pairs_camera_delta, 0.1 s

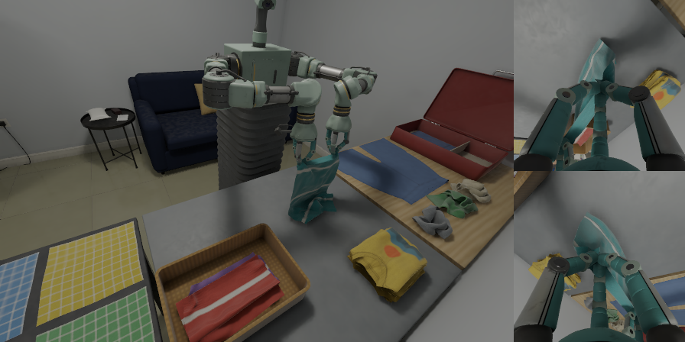R 164 -39 800, 0 86 50, 48 -44 76, 0, tips 0 -11 146, 3 3 147, -6 4 146. L 316 -85 881, 0 86 51, 100 -1 2, 0, tips 0 9 145, 5 -3 146, -9 -3 146. Base. Camera 1492, 8 -79 -61

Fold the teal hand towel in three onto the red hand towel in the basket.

R: position x=+7 y=-25 z=-28 rotation rx=-1.8 ry=+0.4 rz=-0.8 grip=+41 thumb thumb_x=+0 thumb_y=+29 thumb_z=-20 index index_x=-34 index_y=-21 index_z=-37 middle middle_x=+34 middle_y=-20 middle_z=-33 | L: position x=+8 y=-26 z=-28 rotation rx=-2.0 ry=+0.8 rz=-1.3 grip=+38 thumb thumb_x=+0 thumb_y=-27 thumb_z=-19 index index_x=-32 index_y=+19 index_z=-33 middle middle_x=+36 middle_y=+19 middle_z=-32 | base forward=+0 left=+0 turn_left=+0.0
